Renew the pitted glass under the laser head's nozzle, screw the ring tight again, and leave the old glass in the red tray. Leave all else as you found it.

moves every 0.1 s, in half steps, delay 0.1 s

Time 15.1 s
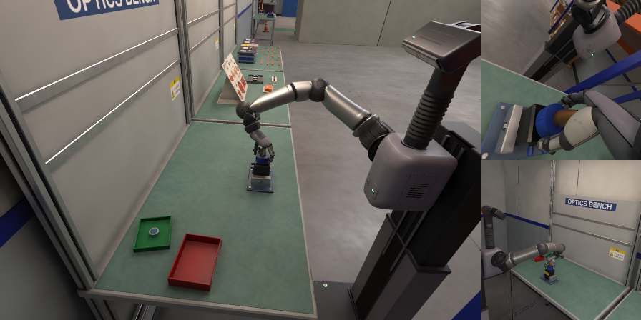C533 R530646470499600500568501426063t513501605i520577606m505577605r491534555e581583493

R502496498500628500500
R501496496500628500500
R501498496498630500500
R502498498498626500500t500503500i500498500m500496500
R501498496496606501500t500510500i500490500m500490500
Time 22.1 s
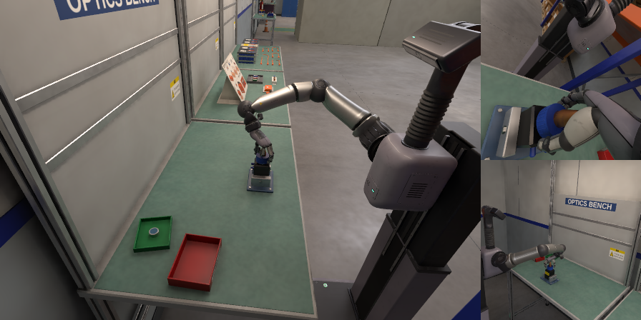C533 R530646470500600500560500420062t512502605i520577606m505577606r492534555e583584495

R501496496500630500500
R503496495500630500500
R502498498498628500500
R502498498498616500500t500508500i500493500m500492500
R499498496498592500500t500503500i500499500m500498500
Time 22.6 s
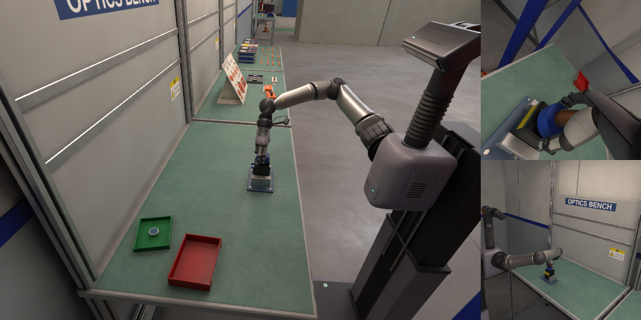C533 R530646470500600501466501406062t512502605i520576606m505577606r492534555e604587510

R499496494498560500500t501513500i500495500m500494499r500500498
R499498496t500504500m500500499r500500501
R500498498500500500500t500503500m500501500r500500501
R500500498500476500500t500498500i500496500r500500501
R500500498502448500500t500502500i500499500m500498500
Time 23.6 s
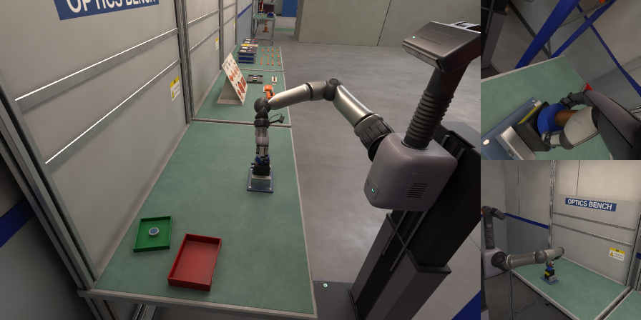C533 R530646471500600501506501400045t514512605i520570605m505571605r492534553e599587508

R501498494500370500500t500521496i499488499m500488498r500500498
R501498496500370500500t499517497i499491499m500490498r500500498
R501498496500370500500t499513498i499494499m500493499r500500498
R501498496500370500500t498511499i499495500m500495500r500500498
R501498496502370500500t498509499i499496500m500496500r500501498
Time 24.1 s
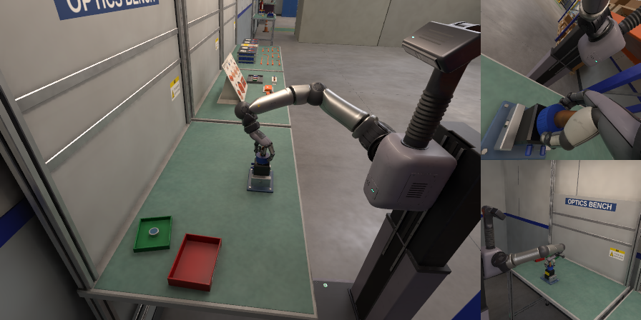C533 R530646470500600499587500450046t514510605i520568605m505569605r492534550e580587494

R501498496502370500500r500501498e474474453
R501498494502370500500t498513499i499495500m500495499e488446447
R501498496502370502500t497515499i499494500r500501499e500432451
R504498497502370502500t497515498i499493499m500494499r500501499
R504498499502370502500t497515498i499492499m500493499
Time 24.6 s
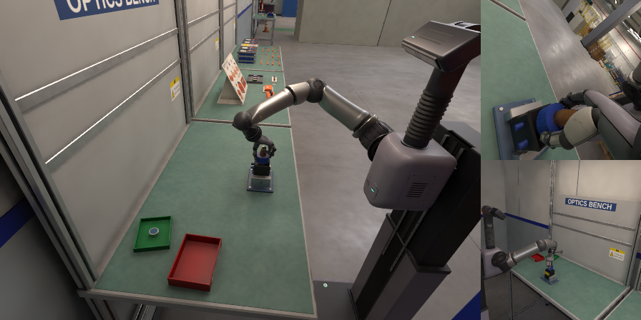C533 R530646470500600499589500545046t515510605i520569606m505570605r491535548e574580483

R504498499500370500500t497517497i499491499m500492498r500501499
R504498499500370500500
R504498499500370502500t497516497
R504498499500368502500m500493499
R504498497500368502500t497515498i499493499
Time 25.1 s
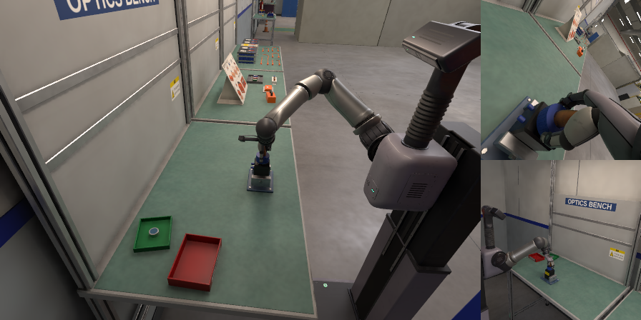C533 R530646470501600500511500599046t513510604i520569605m505569605r491536547e582573486

R504498497500368502500t497515498m500494499
R506498497500370502500t497514498e590532585
R506498499500370502500i499494500
R504498499498370500500t498513499
R504498499498368500500
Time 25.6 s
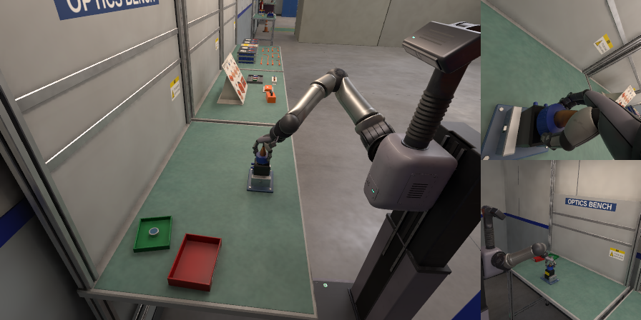C533 R530646470501600500423501564046t513510604i521569605m505569605r491536547e599576502

R504500499498382502500t498507500i499497500m500497500
R504500499499404504500t499500500i500499500m500499500
R502500498499436504500t499498500i500501500m500501500
Rt499497500i500502500m500503500
R501498494500486502500t500496500i500503500m500504500
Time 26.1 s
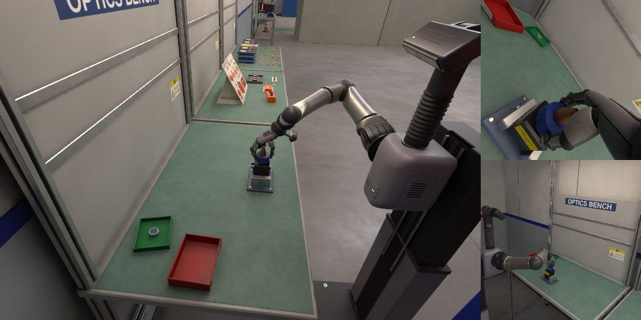C533 R530646471500600500400500496050t513508605i521571605m505571605r491536547e615590514

Rt500493500i500506500m500506500r500499502
Rt500495500r500499504
Ri499503500r500499504
R500498498500510500500r500499505
R500498498500524500500r500499504
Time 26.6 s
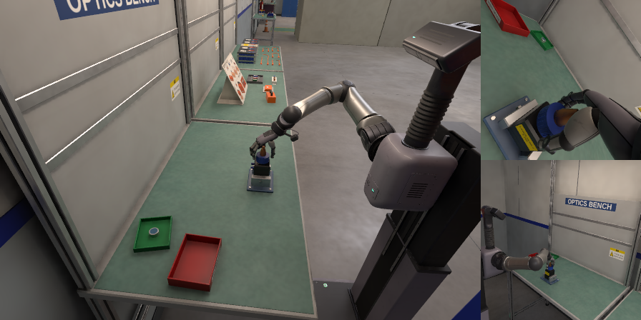C533 R530646470500600500400500492062t513502605i520577605m505577605r492535551e615591514

R499500496500552500500r500499504e476474488
R499500496500586500500
R499500496500612500500
R499498496500626500500
R499498496500630502500
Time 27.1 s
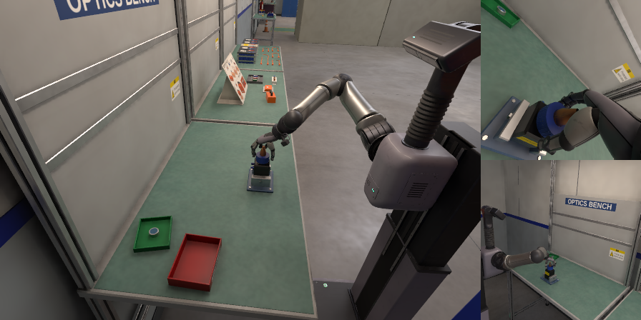C533 R531646470501600500411501546063t513502605i520577605m505577605r492534555e608583510

R500498498500630502500
R500498498500630502500
R500498498500630500500
R499498496500630500500
R501498496502628500500
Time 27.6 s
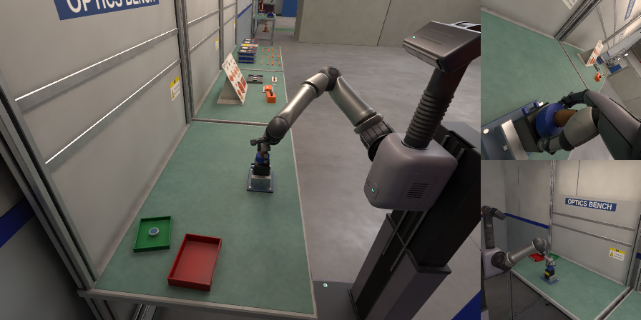C533 R530646470500600499491501600063t513502605i520577605m505577605r492534555e588572492

R501498496502628500500
R502500498502628500500
R502500498500628500500e465520471
R502500498500628500500
R502498498500628502500
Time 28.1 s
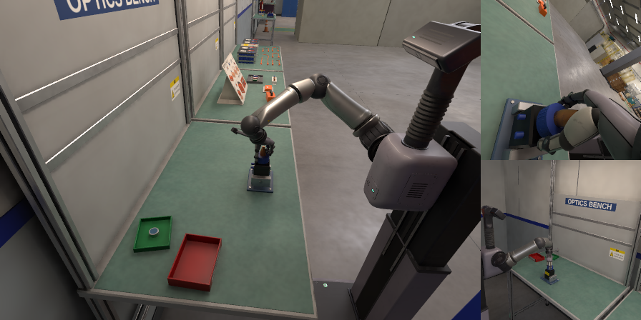C533 R530646470500600500579500562063t513502605i520577605m505577605r492534555e576576482

R502498498500630500500
R502498500500630500500
R502498500500630500500
R502498498500628500500e533518557
R502496498500628500500e551530579
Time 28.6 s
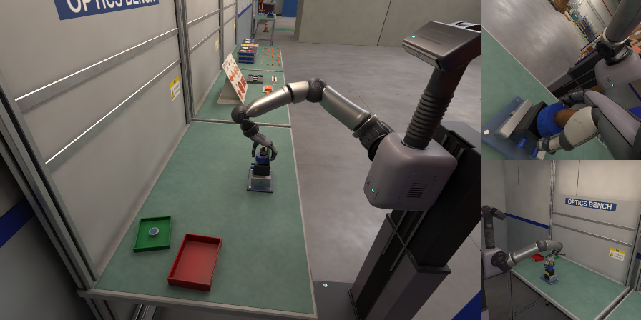C533 R530646470500600500594500467063t513502605i520577605m505577605r492534555e575581485

R504498497500628500500e570544594
R504498499500630500500
R502496498500630500500e593522578
R501494496500630500500
R501496496498630500500
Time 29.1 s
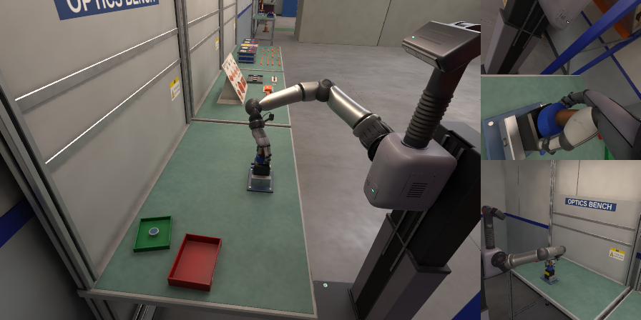C533 R530646470500600501524501403063t513502605i520577605m505577605r492534555e590587503

R502498498498630500500
R501498496498616500500t500507500i500492500m500495500
R501498496498592500500t500510500i500490500
R499498494498560500500i500496500m500495500
Rt500503500i500501500m500495500
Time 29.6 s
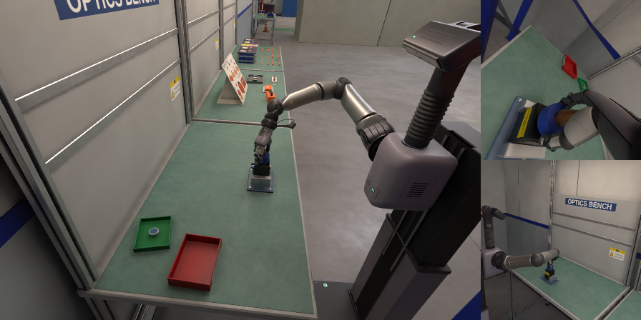C533 R530646470500600500442500419050t513508605i520570606m505573605r492534555e610587512

R500498498500500500500t500498500m500495500
R500498498500476500500t501510499i500494499r500500499
R500500500500448500500t501523496i499487499m500491498r500500497
R500500500500414500500t502532493i499484498m500486497
R500500498500388500500t501527494i499486499
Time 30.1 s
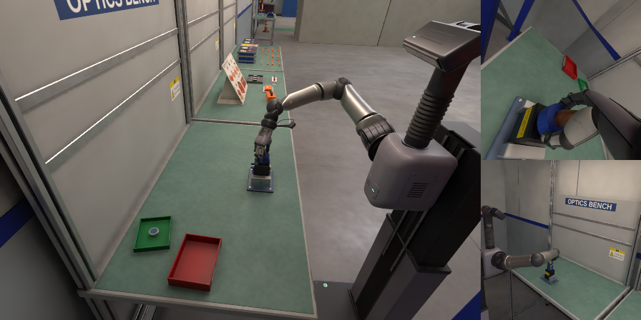C533 R530646470500600500452500412046t514511605i520569605m505570605r492534553e610588512

R499500496500374500500t500525495i499485498m500485497r500500498
R499500496500370500500t500520496i499487499m500488498r500500498
R499500496500370500500t499516497i499490499m500491498r500500498
R499500496500370500500t499513498i499493499m500493499r500500498
R499500496500370500500t499510499i499494500m500495499r500500498
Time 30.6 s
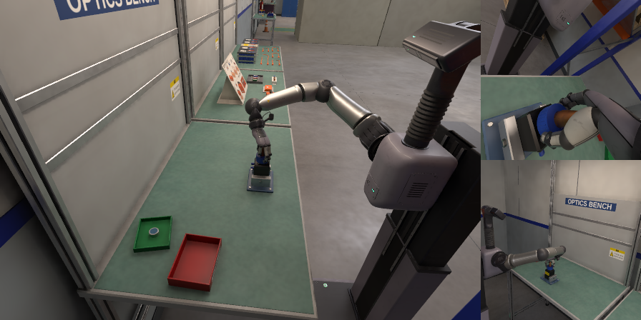C533 R530646470500600500544500410046t514510605i520568605m505569605r492534550e590587503

R499500496500370500500t498509499i499495500r500501498
R501500496502370500500i499496500
R501500496502370500500t498512499i499494499m500494499r500501499
R501498496502370500500t498515498r500501499e474472451
R499498496502370500500t498516498i499493499m500494499e488446447
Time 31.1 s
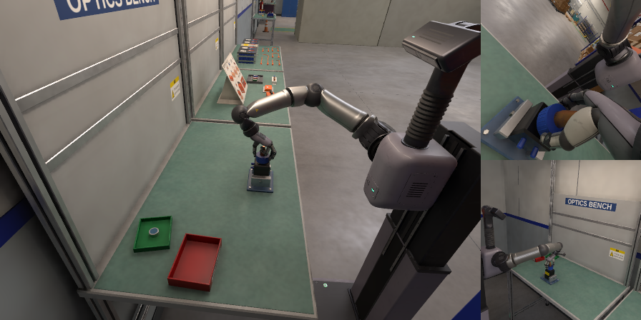C533 R530646470500600499599500487047t514509604i520568605m505569605r492535548e576587490

R501498496502370502500t498515498r500501499e500434451
R501498496502370502500
R504498497502368500500
R504498497502368500500
R504498497500370502500t497513499i499493500
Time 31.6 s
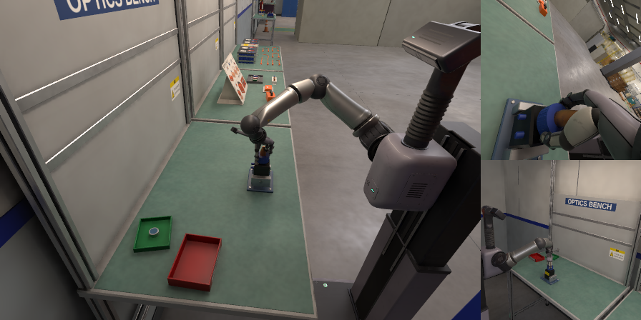C533 R530646470501600500565500576046t514510604i520569605m505569605r492536547e576576482

R504498497500370502500
R504500497500370502500
R504500497500368502500
R504500497500368500500t497515498m500493499
R504500497500368500500i499493499
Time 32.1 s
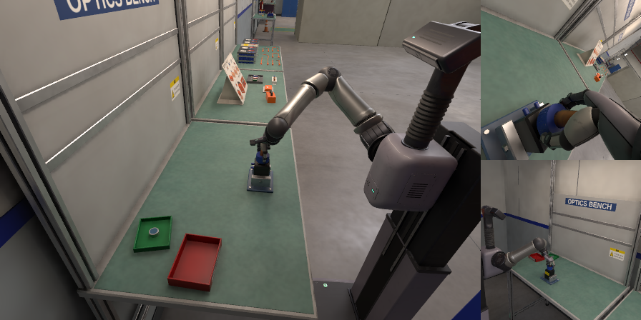C533 R530646470500600500472500596046t514509605i520568605m505569605r492536547e588572492

R504500497500370502500e595554590
R504500499500370502500
R504500499498370502500t497515498
R504500499500382502500
R502500500500404502500
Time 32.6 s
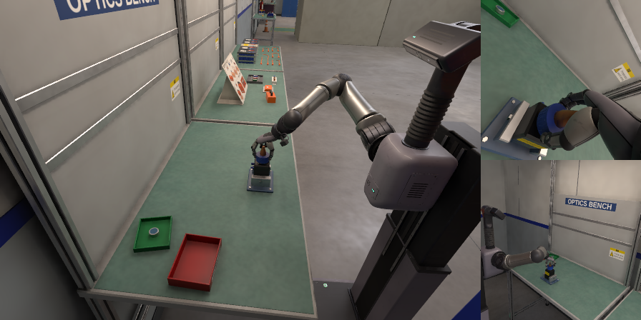C533 R530646470501600500404501529046t513510604i520569605m506569605r492536547e607583509

R502498500500436502500
R502494498498466502500t497513499
hold
R502494498
hold
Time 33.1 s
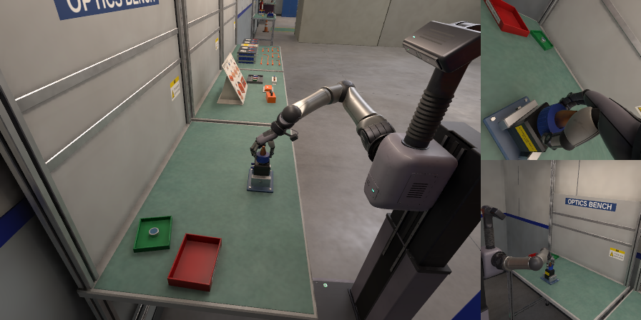C533 R530645470500600500400500492046t512510605i520569605m506570605r492536547e615591514

Rt498514498
hold
hold
R500488500
R500474500
R500448498e504504501
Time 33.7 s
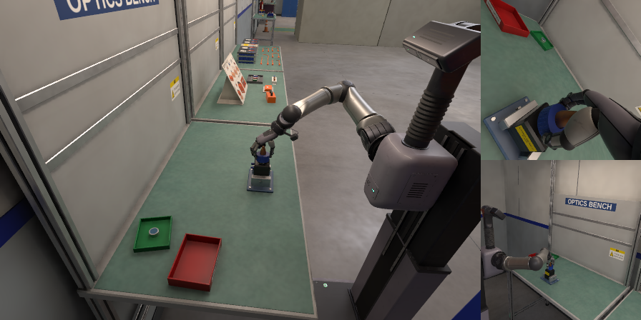C533 R530645470500600500400500492046t512510605i520569605m506570605r492536547e615591515

R501426496t501514498e504502501
R501412494e500500500
R500414490500502500500e495486495
R497432466500506500500t503513499e482468487
R494454438500510500500e467444473
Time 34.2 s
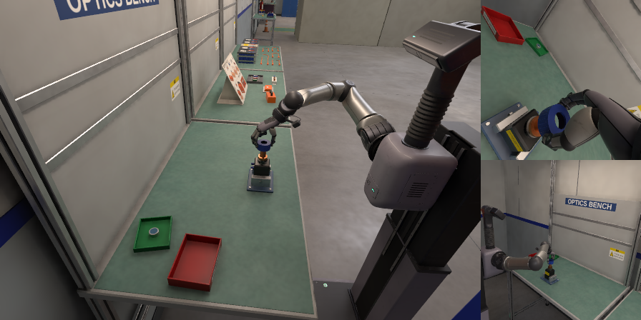C533 R530630470500600500400500493046t511510604i520568605m505570605r492536547e616591514

R490488402500518500500e444422454
R488520376500526500500e425412435
R487558370500532500500e404420418
R489588378500536500500e393434402
R490612400500538500500e391458398
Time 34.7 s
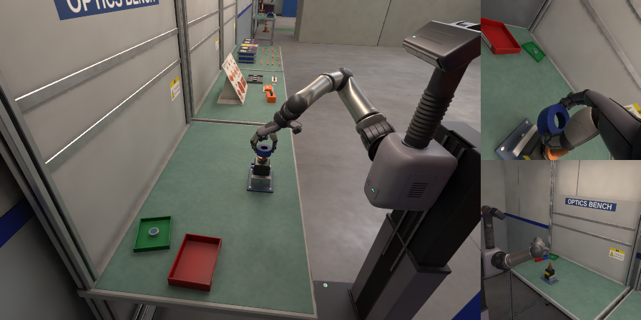C533 R528629450500600500400500508046t512509605i520568605m505569605r492536547e602574503

R493628420498538502500
R495638442498536502500
R498640460498532502500
R500628476498526500500
R500606486498518500500
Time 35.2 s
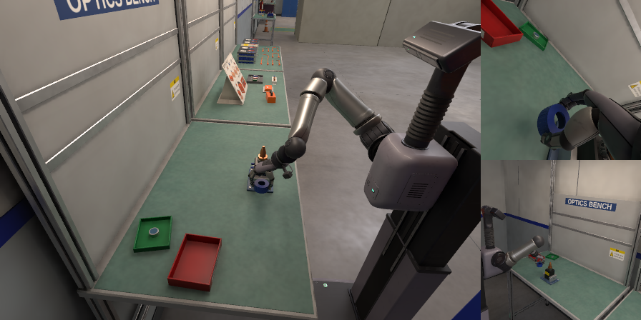C533 R527657433500600500406500535046t513509605i520568605m505569605r492536547e579572482

R501572494500510500500
R502544498t501511499i499495500m500495499
R502522500t500504500i500498500m500498500
Rt500499500i500501500m500501500
Rt500498500i500502500m500502500
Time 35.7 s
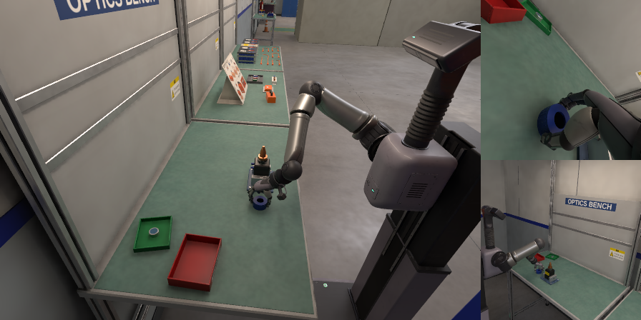C533 R527673431500600500410500543047t513509605i520569605m505570605r492536547e570581475

Rt500497500i500503500m500503500
Rt500496500i500504500m500504500
Rt500493500i500508500m500507500r500499504
R502500498
Ri500504500r500499504
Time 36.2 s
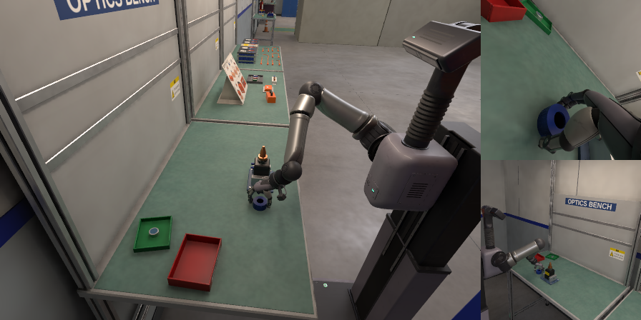C533 R527674431500600500409500543061t512503605i520576605m505576605r492536549e570581475

R502496498r500499504
R502480498r500499504e507494509
R502458500498502502500t500504500i500496500m500496500r500499504
R502426502495514505500t500511500i500488500m500488500
R503398506489526506500t500511500i500488500m500488500
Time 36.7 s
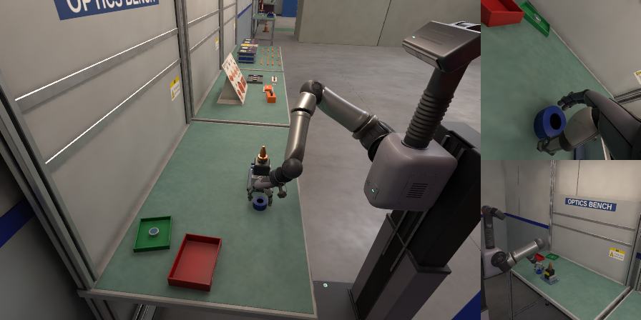C533 R527670431500600499410500543061t513502605i520576605m505576605r492534555e571580476

R506378515483540511500t500511500i500488500m500488500
R510372525480550513500t500508500i500495500m500495500
R514376538479558518500t500503500i500496500m500496500
R516384550479562522500t500503500
R520396564481562523500t500504499i499496499m500496499r500500499e566480546
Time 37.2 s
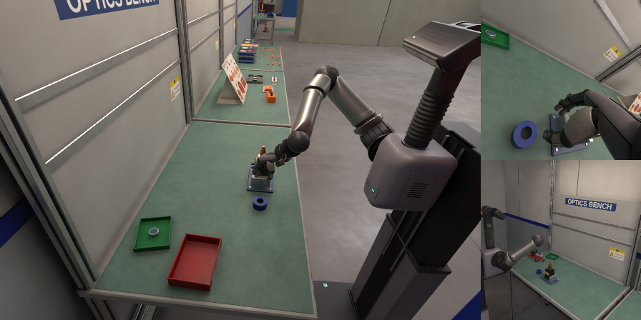C533 R528643437487598488430500571035t513515605i520562605m505563605r492534556e583569483

R522408575484562525500t500502500i499500500m500499500r500500499e567488550
R526424589488562526500i500501500r500499500e567500552
R528440601490560526500m500501500r500500501
R529466609494554523500m500501500
R527490605495546521500
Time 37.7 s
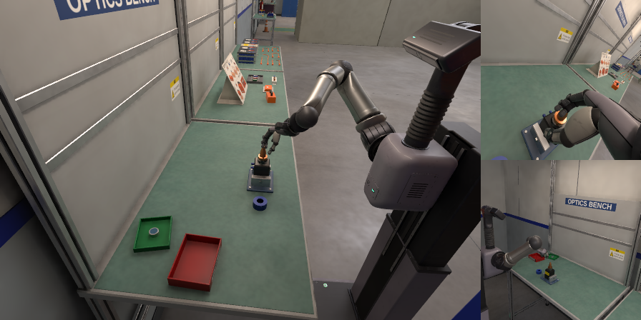C533 R532625456462592488470500595032t513517605i520562605m505561605r492534556e598567495

R521512580498534514500
R514524548500522510500
R505520521
R501512506
hold
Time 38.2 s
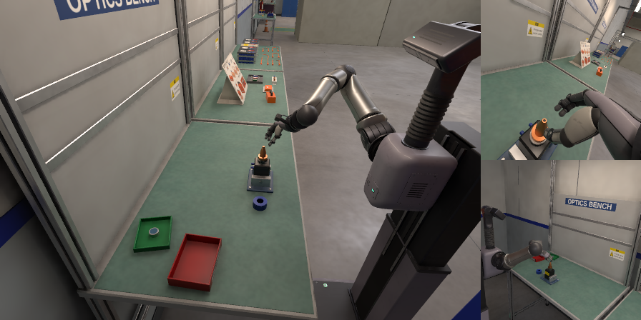C533 R535627470452588495490500600032t513517605i520562605m505562605r492534556e606573504

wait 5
R500500498
hold
hold
R491516497
R485534496
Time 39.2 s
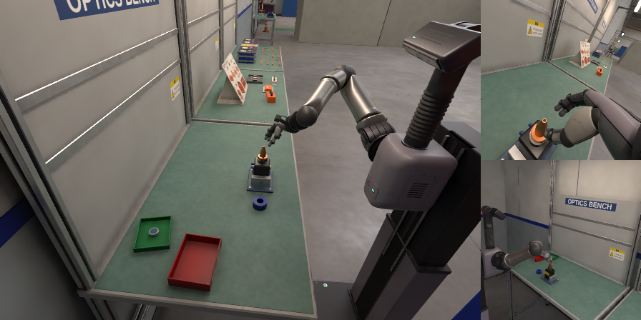C533 R535628470452588495490500600032t513517605i520562605m505562605r492534556e606573504

R479554497
R479562497t500505500i500496500m500496500
R486554498t500506500i500495500m500495500
R491538497i500495500m500495500
R495520497t500505500i500495500m500495500
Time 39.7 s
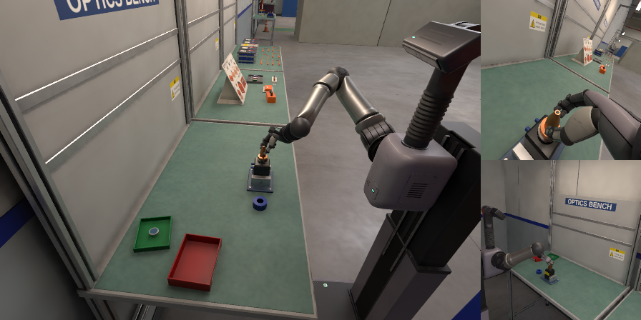C533 R531640470452588495490500600024t513521605i520558605m505558605r492534556e600575502

Rt500505500i500495500m500495500
Rt500499500i500495500m500500499
Rt500505499i499498500m500498499r500500499
Rt501513496i499496498m500495498r500500498
Rt502518494i499494497m499492497r500500497
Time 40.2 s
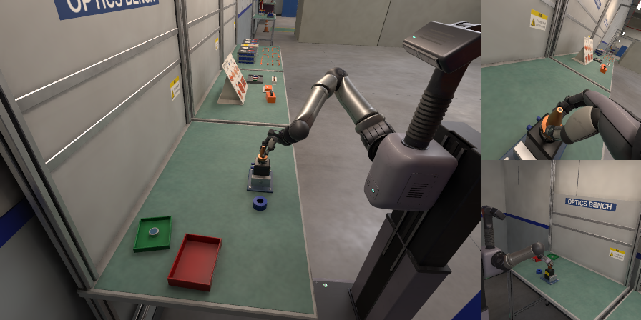C533 R531641470452588495490500600020t513522605i520555606m505556605r492534555e598575501

R502496498t501514496i499495498m499494498
R502488498t501514496i499493498m500493498r500500498
R502476498r500500498
R500456500r500500498
R503444504500502500500m499492497r500500498
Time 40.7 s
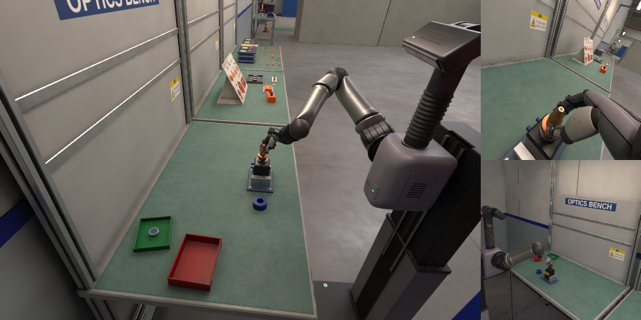C533 R531639470452588495490500600018t513524604i520555605m506555605r492534552e599575501

R511454518500504500500t501516495i499492498r500500498
R520478539500508500500t501517495i499491498m499491497r500500498
R536518571500516500500t501518494r500501498
R545550594502524500500r500501498e554574556
R551580605500530500500m500491496e555588556
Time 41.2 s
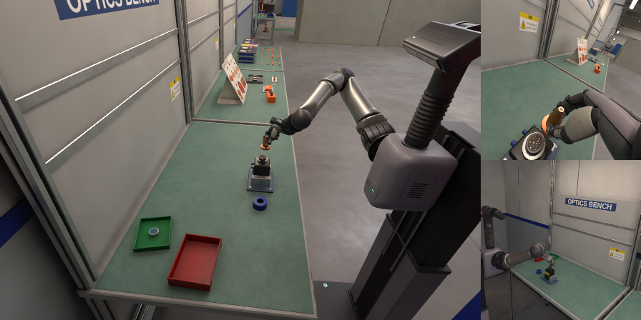C533 R535635479452588498497501600017t513524604i520555605m504555605r492534549e607576506

R551598603500534500500i498491497r500501499e548592545
R547614594500536500500e536586533
R541622581502534500500e522572523
R530618558502528500500e495542509
R520604535502520500500
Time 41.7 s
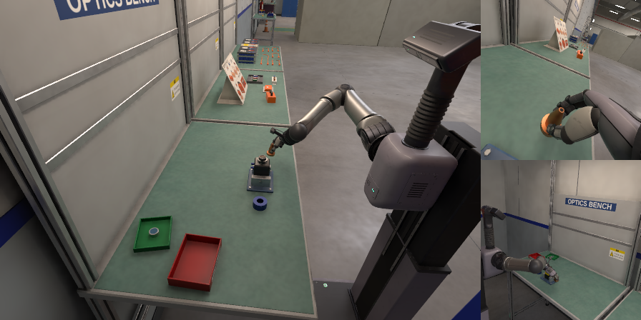C533 R545658501453588510522501598017t512525604i520555605m504554605r492536547e616595516

R510576515
R505550503t501514496i499493498m500494498
R500524500500502500500t500505499i500498499m500498499
R500510500t500499500i500501500m500501500
Rt500498500i500502500m500502500
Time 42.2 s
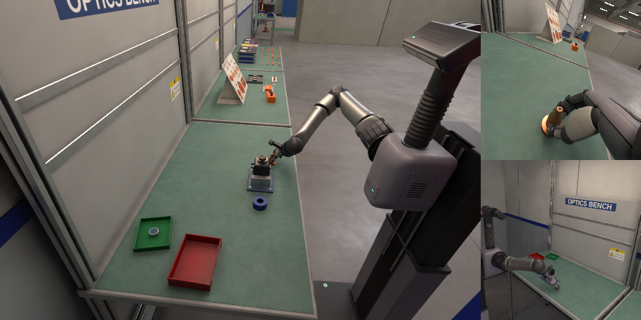C533 R546672505454588514529500596018t512524605i520556605m504554605r492536547e611597515

Rt500497500i500503500m500504500
Rt500496500i500504500m500505500
Rt500495500i500505500m500505500r500499503
Ri500503500m501504500r500499504
Rr500499505
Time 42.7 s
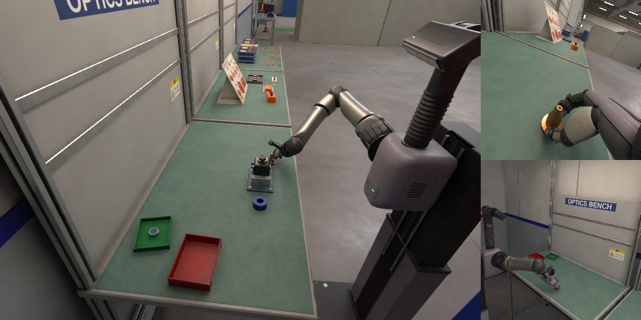C533 R546672505454588514529500596029t512519605i520561605m504560605r492535549e610597515

R500496498r500499505
R500482498
R499462496
R499428496500498502500r500500501
R499398494500494502500t500496500i500504500m500504500
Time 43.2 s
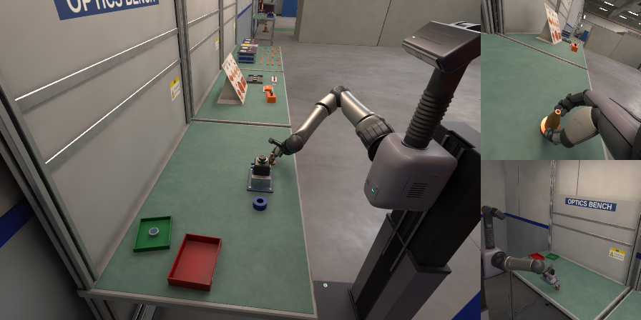C533 R546668505454588514529500596032t512517605i520562605m505562605r492534555e612597515

R496376485500486502500t500491500i500509500m500509500e561546515
R491368469500478502500e540546510
R482376448503472504500e509512503
R474388427503470504500
R462414403503468504500
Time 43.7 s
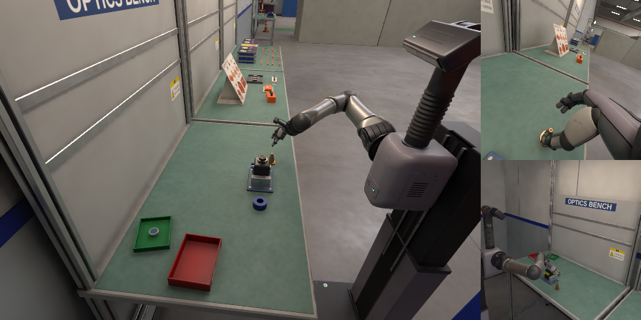C533 R544642499451587507515500599049t512509605i520570605m505571605r492534555e622603518

R457442385501468504500
R455478380501470504500
R458506389499476504500
R469526418498482502500
R482532448e456472468
